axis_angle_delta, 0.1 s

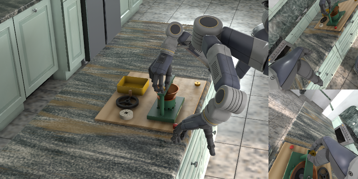R 507 -148 1043, -1 -1 -100, 45 89 -1, 17, tips 23 34 123, 23 64 125, 6 67 125, -10 40 61, -21 40 56. L 368 291 1084, 0 0 -100, -82 57 0, 96, tips 15 12 123, 21 -105 124, 4 -106 125, -13 -107 122, -28 -104 102. Base. Camera 384 1392 1865, 14 -87 -47, -99 -14 -3

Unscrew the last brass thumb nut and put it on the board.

right position: 0.3 -0.2 0.1; rotation: 0.26 -0.04 0.96 2.6; gripper: 2.3; thumb: -0.6 -0.4 0.0; index: 0.0 0.5 0.0; middle: 0.0 0.3 0.0; ring: 0.0 0.0 0.2; little: 0.0 0.0 0.1
left position: 0.1 -0.1 0.0; thumb: 0.0 0.0 0.0; index: 0.0 0.0 0.0
base: 0.0 0.0 0.0
